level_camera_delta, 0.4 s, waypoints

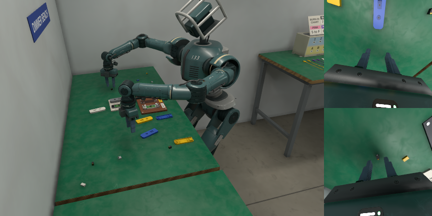R -380 721 1581, 0 100 0, 98 1 -21, 34. L -165 668 972, 0 100 0, 48 0 -88, 43. Base. Camera 1560, -1 50 87, 100 2 0

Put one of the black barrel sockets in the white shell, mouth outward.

R500515497500502499485 L500500500 B500500500
